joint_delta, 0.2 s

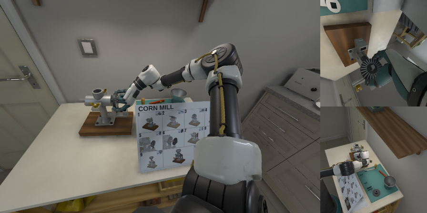R joints -30 121 90 7 50 -40, 559 -332 187, 83 46 -32, -55 56 -62, 72, tips 15 4 124, 24 91 125, 6 91 125, -10 43 56, -22 42 50. Torso joints 260. Base. Head -52 34. Camera 101 -75 549, 45 -65 -62, -78 -62 8

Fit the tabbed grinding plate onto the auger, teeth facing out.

R493508490517517502485t501537495i498480500m500480497r500500500l501499501 B500500500
